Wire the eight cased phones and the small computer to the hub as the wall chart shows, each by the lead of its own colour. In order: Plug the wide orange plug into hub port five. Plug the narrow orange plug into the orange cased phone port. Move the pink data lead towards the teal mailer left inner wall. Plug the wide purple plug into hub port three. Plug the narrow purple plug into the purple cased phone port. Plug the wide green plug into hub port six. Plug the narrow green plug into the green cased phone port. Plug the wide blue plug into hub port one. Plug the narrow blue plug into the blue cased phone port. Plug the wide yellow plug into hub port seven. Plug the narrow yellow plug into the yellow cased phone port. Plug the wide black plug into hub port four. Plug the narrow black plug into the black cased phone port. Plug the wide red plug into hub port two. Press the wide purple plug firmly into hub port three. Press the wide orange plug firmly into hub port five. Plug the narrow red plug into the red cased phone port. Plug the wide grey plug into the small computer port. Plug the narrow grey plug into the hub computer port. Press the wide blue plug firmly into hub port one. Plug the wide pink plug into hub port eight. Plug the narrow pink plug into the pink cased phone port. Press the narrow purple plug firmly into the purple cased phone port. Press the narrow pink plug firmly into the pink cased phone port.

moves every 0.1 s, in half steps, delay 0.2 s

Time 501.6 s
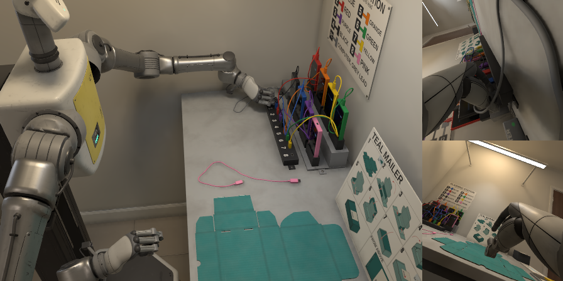C541 R455733413581544538547412502009t517533622i518568624m507547581r489544571e396688322 L555748599592537510488504599000t518460621i519438623m507452569r489455561e426703600

Lt504466481
Lt504466481
Lt504466481
Lt504466481
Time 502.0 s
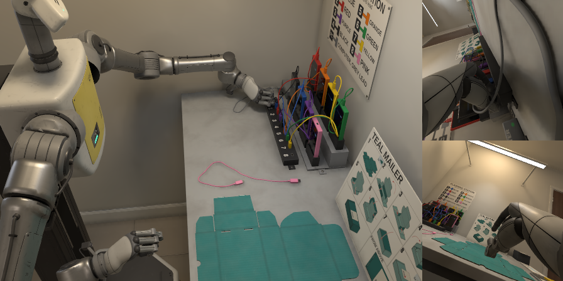C541 R455733413581544538547412502009t517533622i518568624m507547581r489544571e396688322 L555748599592537510488504599000t518460621i519438622m507452568r489453560e427704599

Lt504466481
Lt504466481
Lt504466481
L503518499t504466481
Lt504466481
Lt504466482
Lt504466482
Lt504466482
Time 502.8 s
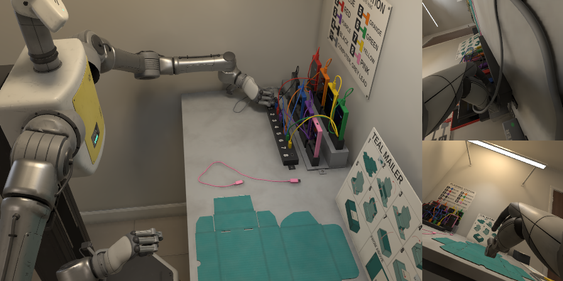C541 R455733413581544538547412502009t517533622i518568624m507547581r489544571e396688322 L555748599592537510488504599000t518460621i519438622m507452568r489453560e427704599

Lt504466481
L502514501500500504500t504466481
L503508499499500506500t504466481
L503506499500498509500t504467481
L503506499499498511500t504466481
L502506501t504466481
